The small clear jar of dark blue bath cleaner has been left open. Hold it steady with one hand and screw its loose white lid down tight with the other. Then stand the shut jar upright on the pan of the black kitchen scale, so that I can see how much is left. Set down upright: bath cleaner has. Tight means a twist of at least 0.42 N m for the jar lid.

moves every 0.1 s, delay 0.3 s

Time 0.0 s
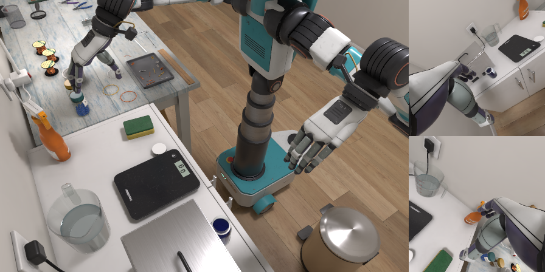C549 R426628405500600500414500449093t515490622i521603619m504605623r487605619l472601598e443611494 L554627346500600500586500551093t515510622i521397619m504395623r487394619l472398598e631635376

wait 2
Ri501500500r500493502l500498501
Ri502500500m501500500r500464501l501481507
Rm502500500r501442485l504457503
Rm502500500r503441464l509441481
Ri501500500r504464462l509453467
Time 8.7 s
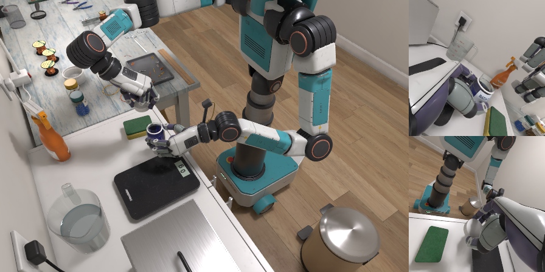C549 R451653411500600499600500510039t515518622i524571623m505571623r492528566l483531557e448617483 L459672397416525548550501587048t515486623i520423623m504423623r488423620l472427608e588693404

R499501503501480501500t503531490i498481496m500485495r500500498e512482488 L487499517500507500500
R499500502501488501500t503526493i498484497m500488497 L492499511500504500500
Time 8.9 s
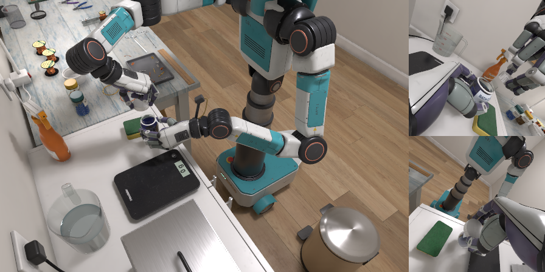C549 R450653412501600499593500538039t514517622i524571623m506571623r492529565l484531557e452611476 L454671405421526556558501581048t515486623i520423623m504423623r488423620l472427608e583693401

R499500502500494500500t503524494i498485497m500489497e503495496
R500500501500498500500
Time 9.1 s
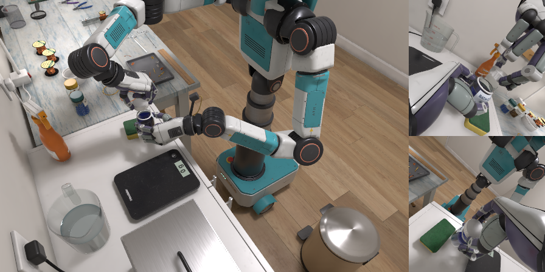C549 R450654413500600499584500555039t513517622i524571623m507571623r492529565l484531557e455607472 L450671410425525562564501577048t515486623i520423623m504423623r488423620l472427608e579691398

Rm499488496 L500498500
hold
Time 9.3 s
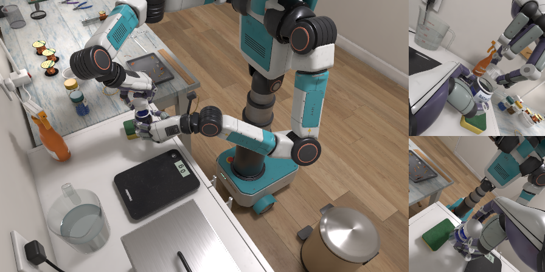C549 R450654414500600500579500561039t513517622i525571623m507572623r492528565l484531556e457605470 L449672413427525563566501575048t515486623i520424623m504423623r488423620l472427608e577691398

R501500500
Rt504525493
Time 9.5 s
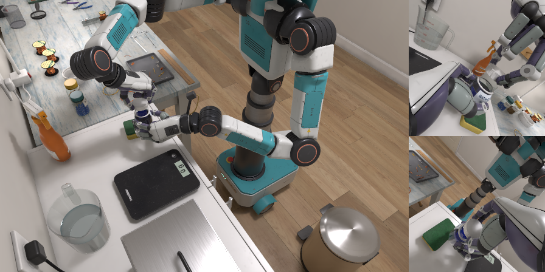C549 R450654414500600500579500561039t513517622i525571623m507572623r492528565l484531556e457604470 L449671412427525563566501575048t515486623i520423623m504423623r488423620l472427608e576691398

hold
hold
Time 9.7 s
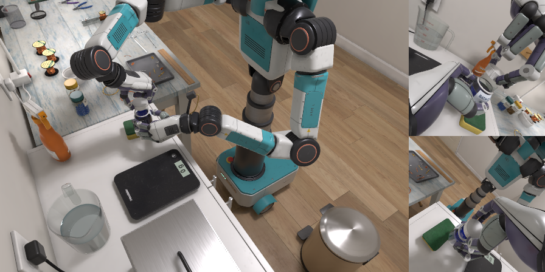C549 R450654414500600500579500561039t513517622i524571623m506571623r492528565l484531556e457604470 L449671413427525563566501575048t515486623i520423623m504423623r488423620l472427608e576691398

hold
R501502501
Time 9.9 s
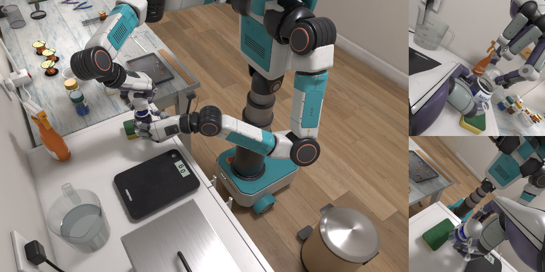C549 R450654413500600500579500561039t514517622i524571623m506571623r492528565l484531556e457604470 L449671413427525563566501575048t515486623i520423623m504423623r488423620l472427608e576691398

R500504501
R500505501
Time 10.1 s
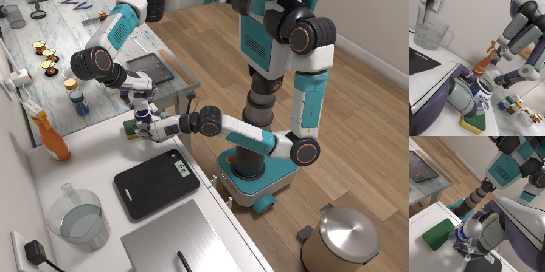C549 R450654414500600500579500561039t514517622i524571623m506571623r492528565l484531556e457604470 L449671413427525563566501575048t515486623i520423623m504423623r488423620l472427608e576691398

R500506501
R500507501
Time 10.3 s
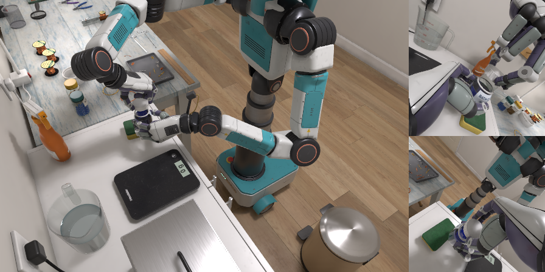C549 R450655414500600500579500561039t514517622i524571623m506571623r492528565l484531556e457604470 L449671413427525563566501575048t515486623i520423623m504423623r488423620l472427608e576691398

R500507500
R500506500
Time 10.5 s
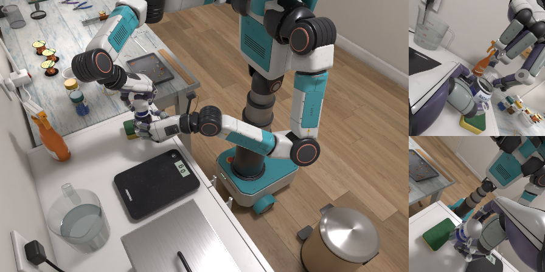C549 R450656414500600500579500561039t514517622i524571623m506571623r492528565l484531556e456605470 L449671413427525563566501576048t515486623i520423623m504423623r488423620l472427608e576691398

R501504500
R501502500
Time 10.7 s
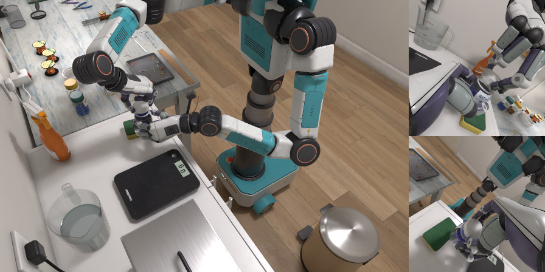C549 R450658414500600500579500561039t514517622i524571623m506571623r492528565l484531556e456605470 L449671413427525563566501576048t515486623i520423623m504423623r488423620l472427608e576691398

Lt502466489i501519497r500506499
hold
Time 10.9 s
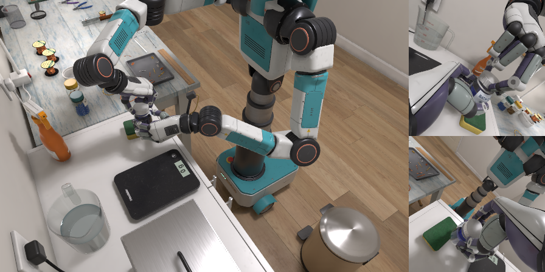C549 R450659414500600500579500561039t514517622i524571623m506571623r492528565l484531556e456606470 L449671412427525563566501576048t514486623i520424623m504423623r488423620l472427608e576691398

hold
R500500501500509500500t504530491i497482496m500486495
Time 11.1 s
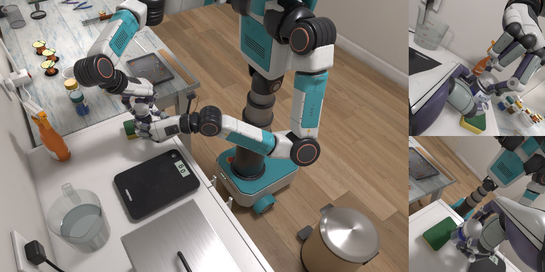C549 R450659414500600500579500561039t515517622i524571623m506571623r492528565l484531556e456607470 L449671412427526563566501576048t514486623i520423623m504423623r488423620l472427608e576691398

R500500500500519500500t505533489i497480495m500485494
R500500500500529499500t505534489i497479495m499484494e487498520
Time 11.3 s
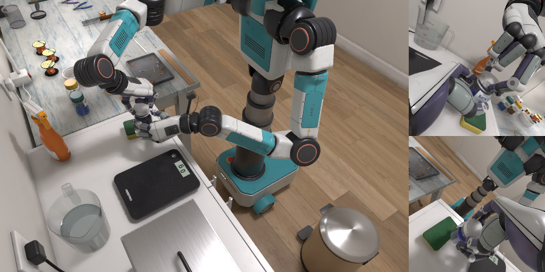C549 R450659414500600500579500561039t515517622i525571623m506571623r492528565l484531556e456607470 L449672412427525563566501576048t514486623i521423623m504423623r487423620l472427608e576691398

R501500500500536500500
R501500500500542500500
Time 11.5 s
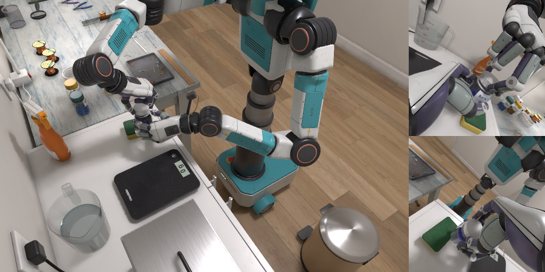C549 R450659414500600500585500553039t515517622i524571623m507571623r492528565l484531556e455607471 L449671412427525563566501575048t514486623i521423623m504423623r487423620l472427608e576691398

R501501500499545499500e478495545
R501501500499546499500 Lt503466489
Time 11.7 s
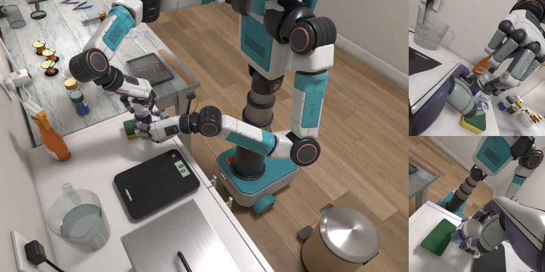C549 R450659413500600500595500531039t515517622i525571623m506571622r492528565l484531556e453607475 L449671412427525563566501575048t514486623i521423623m504423623r487423620l472427608e576691398

R501500500500547500500
R501499500499547500500e489485544
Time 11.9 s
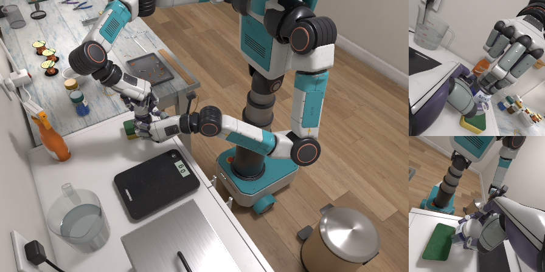C549 R450660413500600500600500499039t515517622i525571623m506571622r492528565l484531556e448606483 L449672413427525563566501575048t514486623i521423623m504423623r487423620l472427608e576691398

R501500500499546499500
R501501500499546499500e500472531
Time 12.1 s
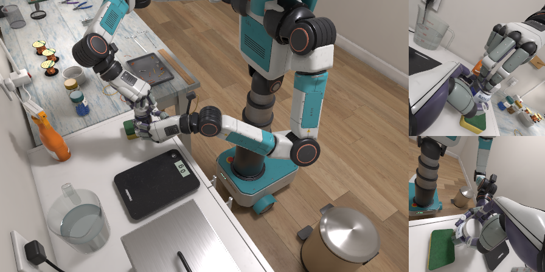C549 R450660413500600501593501464039t515517622i525571623m506570622r492528565l484531556e444604493 L449672413427525563566501575048t514486623i522424623m504423623r487422620l472427608e576691397

R500502500500546500500 Lt504466489i499519497
R500500499500544500500e517446506
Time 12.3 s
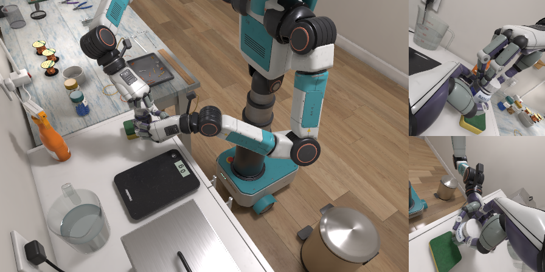C549 R450659413499600500575501434039t515517622i525570623m506570622r492528565l484531556e442601503 L449671413427525563566501575048t514486623i522424623m504423623r487422620l472427608e576691398

R502500500499541500500
R502501501499532500500
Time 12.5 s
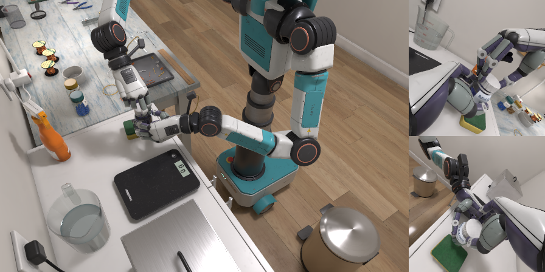C549 R450660413500600501548500412039t515517622i525570623m506570622r492528565l484531556e442595510 L449672413427525563566501575048t514486623i522424623m504423623r487422620l472427608e576691398

R501501501500520500500
R499501501501513500500
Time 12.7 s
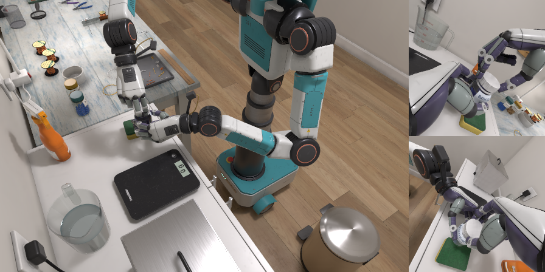C549 R449660412500600500516500401039t515517622i524570623m506570622r492528565l484531556e445584511 L449671413427525563566501575048t514486623i521424623m504423623r487423620l472427608e576691397

R500500502501511500500 Lt505466489
R501500501501512501500e522481483
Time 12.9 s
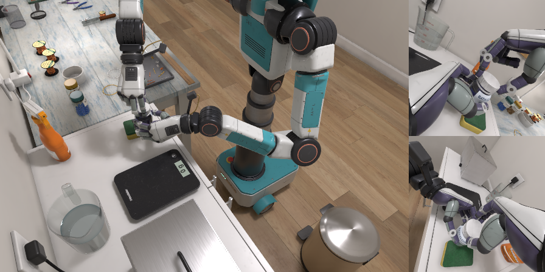C549 R450660412501600499495499400039t514517622i524570623m505571622r492528565l484531556e452571507 L449671412427525563566501575048t514486623i521424623m504423623r487423620l472427608e577691398

R501501501501512501500e515489488
R500501501501512500500e509493492
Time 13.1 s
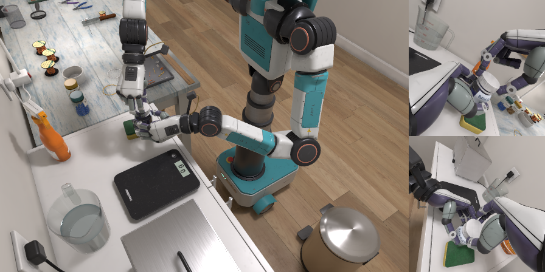C549 R450660412501600499486500401039t514517622i524570623m505571622r492528565l484531556e457565503 L449671413427525563566501575048t514486623i521424623m504423623r487423620l472427608e577691398

R500501501501512500500e508494493
R501502501501518501500e499501498
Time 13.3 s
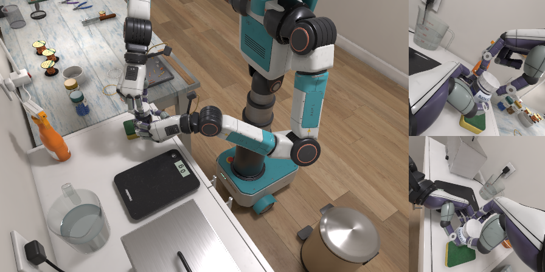C549 R450660412501600500477500403039t514517622i524570623m505571622r492528565l484531556e462561499 L449671413427525563566501575048t515487623i521424623m504423623r487423620l472427608e576691398

R501502501501526501500e487513505
R500501500500531501500e481520505
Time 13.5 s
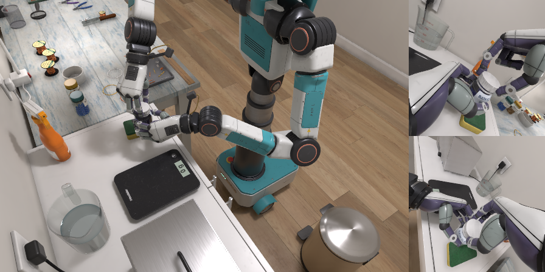C549 R449660412501600500468500405039t514517622i524570623m505571622r492528565l484531556e464559498 L449671413427525563566501575048t515487623i521424623m504423623r487423620l472427608e576691398

R500501501500536500500e481525498
R500501500500542500500e482531489
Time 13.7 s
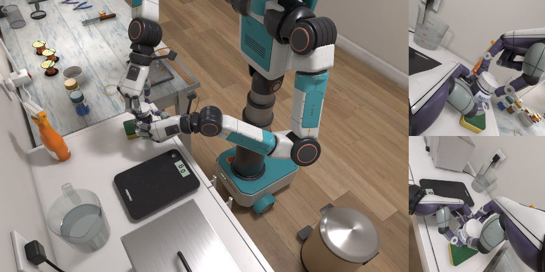C549 R450660412501600500454500411039t514517622i524570623m505571622r492528565l484531556e464559497 L449671413427525563566501575048t515487623i521424623m504423623r487423620l472427608e576691398

R500501500501546501500e482539481
R500501501501547500500t507535488i496479494e488539474
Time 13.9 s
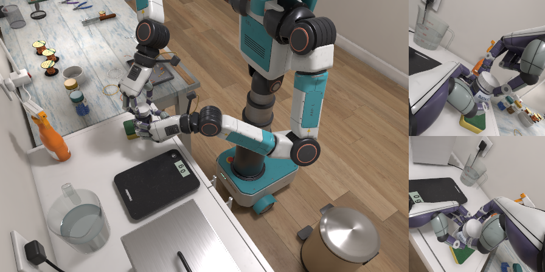C549 R449660412501600499433500425039t514517622i524570623m505571622r492528565l484531556e460563499 L449671413427525563566501575048t515487623i521424623m504423623r487423620l472427608e576691398

R501501502501547500500
R502501502502546500500
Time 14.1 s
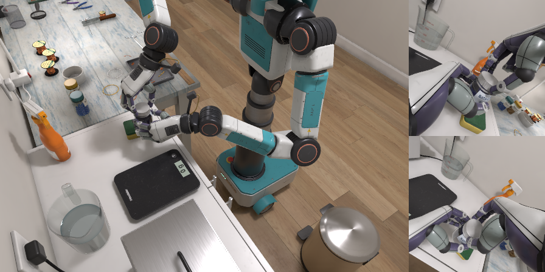C549 R449660412500600499413500451039t514517622i524570623m505571622r492528565l484531556e456570497 L449671413427525563566501575048t516487623i521424623m504423623r487423619l472427608e576691398

R502501501501545500500
R501501501501543500500t503534489m501485495
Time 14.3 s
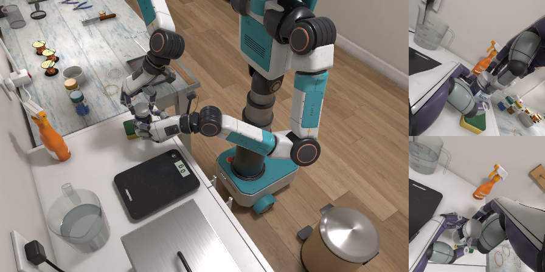C549 R448660413501600499401500485039t515517622i523571623m505571622r492528565l484531556e453578492 L449671413427525563566501575048t516486623i521424623m504423623r487424619l472427608e576691398

R501501501501539499500
R502501500501535499500
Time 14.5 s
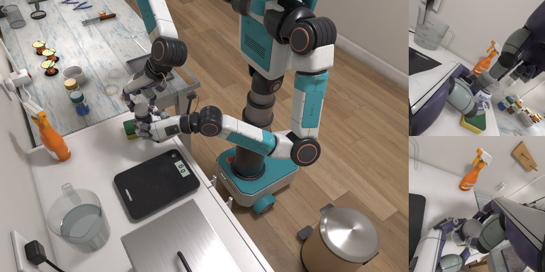C549 R448660413500600499402500520039t517517622i523571623m505571622r492528565l484531556e455581485 L449671412427525563566501575048t516486623i521423623m504423623r487424619l472427608e576691397

R502501500501531500500e503523483
R503501501501528500500t510534488i498480495e498529488
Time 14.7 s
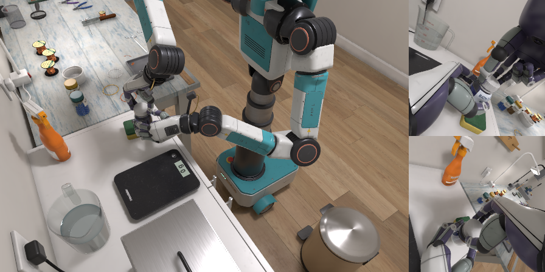C549 R448660413500600499413500550039t514517622i523571623m506571622r492528565l484531556e457584478 L449671412427525563566501575048t516486623i521423623m504423623r487423619l472427608e576691397

R502501501500524499500t514534489m499483494e496529492
R502501501500520499500e498523493
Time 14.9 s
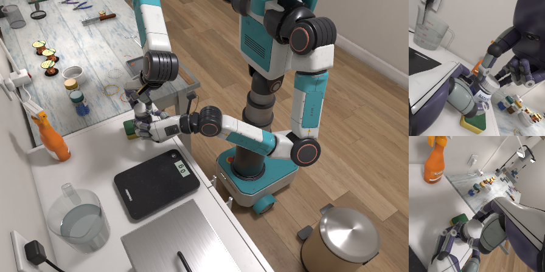C549 R448660413500600499428500570039t509518622i523570623m507572623r492528565l484531556e459587474 L449671412427526564566501575048t515486623i521423623m504423623r487423619l472427608e576691397

R502501501500516500500t518534489i496480495m498482494
R502500500500513500500
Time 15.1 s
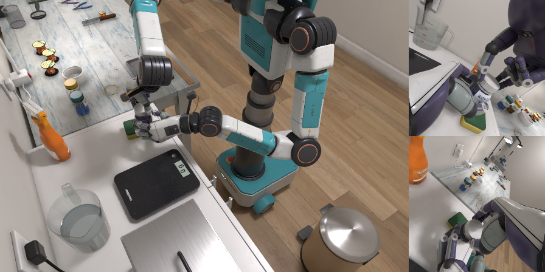C549 R448660413500600500443500582038t507518621i524570623m508573623r492528565l484531556e458593472 L449671413427526564566501575048t514486623i521423623m504423624r487422620l472427608e577691397

R502500500500508499500t520535488m497481493
Lt508466488m500513496r501507499
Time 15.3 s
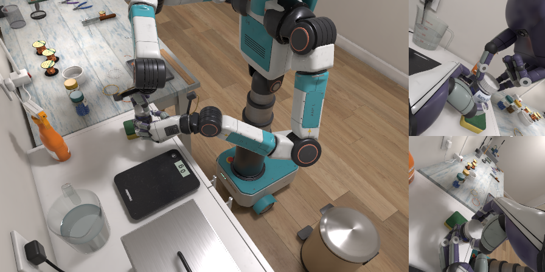C549 R448660414500600500454500589038t506518621i525569623m509573623r492528565l484531556e458598471 L449671413428526564567501575048t513486623i521423623m504423624r487422620l472427608e577691396

hold
Rt517535487i497482495
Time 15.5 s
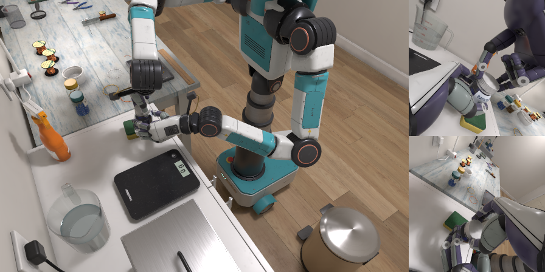C549 R448660414499600499461500592038t509518622i524569623m508573623r492528565l484531556e458599470 L449671413428526564567502574048t512486622i521424623m504423624r487421620l472427608e576691396

Rt513531490i497485496m498484494 Lt509466488r500507499l500501500
Rt506513498i499493499m499493498r500500499
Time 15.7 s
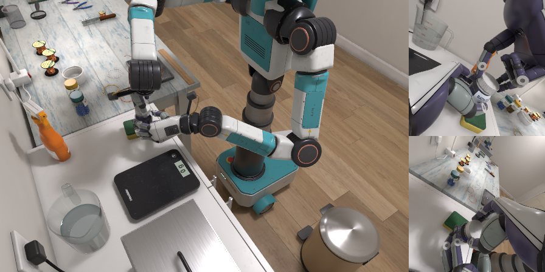C549 R448660414500600499462500592038t511518622i524568623m508573623r492528565l484531556e458599470 L449671413428526564567502574048t512486622i521424623m504422624r488421620l472427608e577691396

Rt498500500i500501500m501500500r500500501l501500500
Rt499499500m500501500r499500500l499500500 Lt510466488
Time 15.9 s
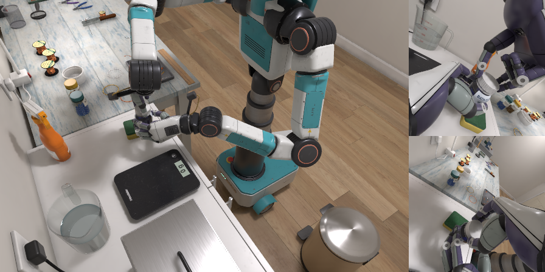C549 R448660414500600499462500592038t512518622i524568623m507573623r492528565l484531556e458599470 L449671413428526564567502574048t512486622i521424623m504422624r488421620l472427608e577690396

Rr500500499l499500500
Rt500500499i499500500m500501500r500500499l500500501
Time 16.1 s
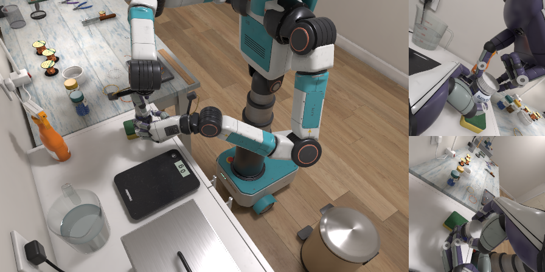C549 R448660413500600499462500592039t511517622i524569623m507574623r492528565l484531556e458599470 L449671413428526564567502574048t513486623i521424623m504423623r488421620l472427608e577690396

Rt500499500i499500500m500502500l501500500 Lt503466488i499521496m500512497
Rt501496500i499505500m500505500r500500503l500500502
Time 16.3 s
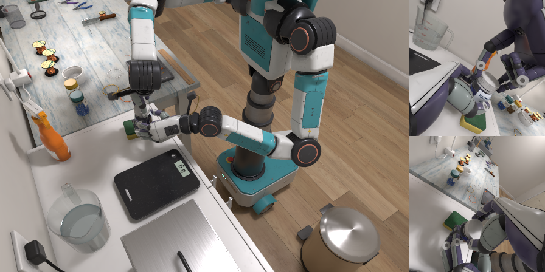C549 R449660413500600499462501593043t511515622i525572623m508575623r492528565l483531556e458599469 L449671413427525564566502575048t518486623i521423623m504423623r488423619l472427608e577691397

Rt503494500i499510499m499508500l500500508 Lt500467489
Rt503498500i499510499m499505500r499502509l500500506
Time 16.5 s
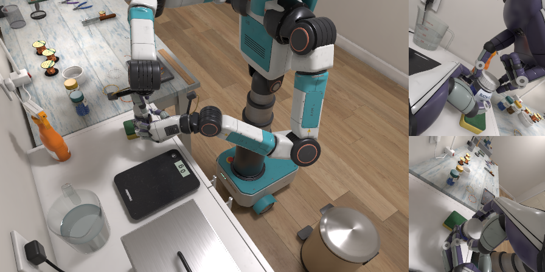C549 R449660413500600499463501593044t511515622i524573623m508575623r492528565l483531556e458600469 L449671413427525563566502575048t520486623i521422623m504424623r488424619l472427608e576691397

Rt503502500i500504500m499502500l500501508 Lt498467489
R500495501t502500500i500503500m500503500r499501505
